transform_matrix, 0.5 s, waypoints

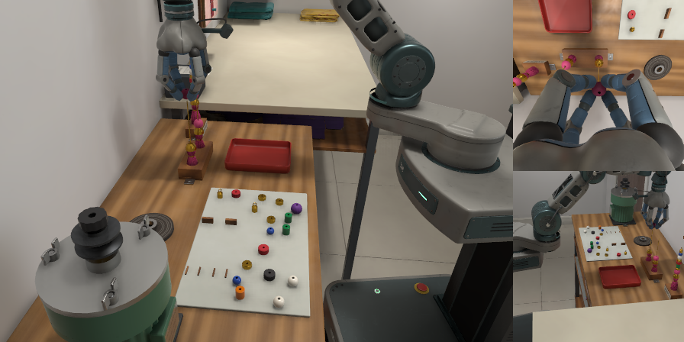R 649 -162 222, -1 0 -100, 82 58 -1, 20, tips 0 -18 157, 19 0 158, 0 20 157, -19 0 158. Base. Camera 571 719 555, -8 -84 -53, -100 9 1
matrix: -0.578 0.816 -0.009 0.649 0.816 0.578 -0.002 -0.162 0.003 -0.008 -1.000 0.222; gripper: 0.020; thumb: 0.000 -0.018 0.157; index: 0.019 0.000 0.158; middle: 0.000 0.020 0.157; ring: -0.019 0.000 0.158
base: 0.000 0.000 0.000

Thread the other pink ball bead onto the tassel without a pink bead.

matrix: -0.577 0.817 -0.008 0.649 0.817 0.577 -0.002 -0.162 0.003 -0.008 -1.000 0.202; gripper: 0.005; thumb: 0.000 -0.015 0.156; index: 0.014 0.000 0.155; middle: 0.000 0.017 0.156; ring: -0.014 0.000 0.155
